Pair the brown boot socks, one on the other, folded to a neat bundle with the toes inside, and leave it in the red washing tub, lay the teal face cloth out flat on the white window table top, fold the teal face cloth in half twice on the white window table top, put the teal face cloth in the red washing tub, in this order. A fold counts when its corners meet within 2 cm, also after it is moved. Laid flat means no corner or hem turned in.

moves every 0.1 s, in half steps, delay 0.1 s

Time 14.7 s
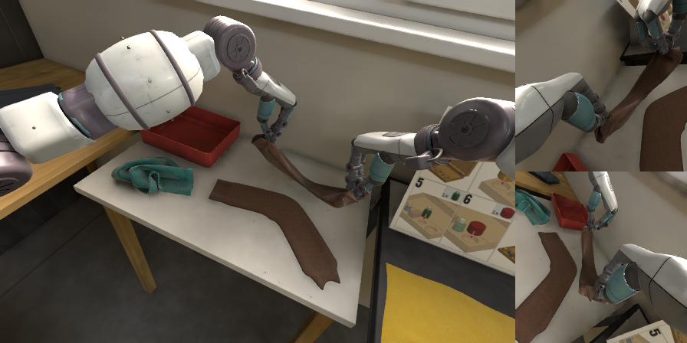C543 R560593348499600503465496594000t520546654i529562655m505559654e593515213 L516592389503600501410503457000t518448652i531441654m506439653e399569319

R494520489500498500500 L491520492
R486540478 L481540482500500497500
R480556467 L472556474e457534477
R477556464 L468554472
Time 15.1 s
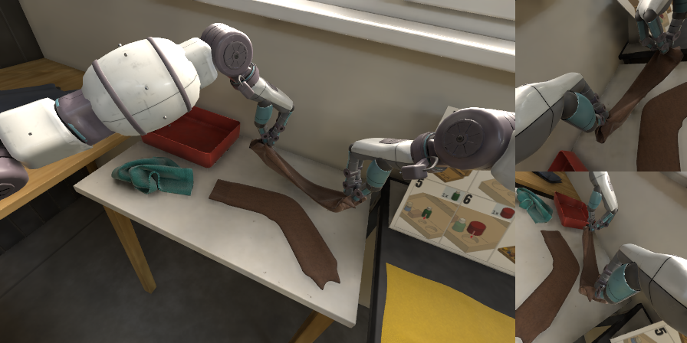C543 R558597346499600503465497593000t520546654i529562655m505559654e593517212 L514597387503600501410503457000t518448652i531441654m506439653e396572317

R474558460 L463556468
R470558455e503514478 L462560464
R467552454 L459552461
R466546453 L457548460
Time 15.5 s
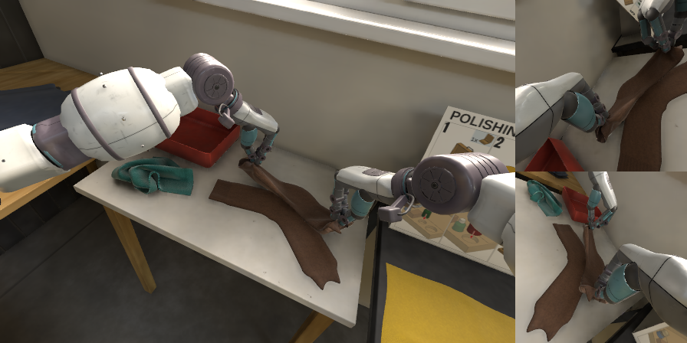C543 R553610337499600503465497594000t520546654i529562655m505559654e593521207 L506609380504600502410504457000t518448652i531441654m506439653e386580312

R465546448 L455546459
R468546452 L458546459
R472538461 L466540466
R479528473 L477530477
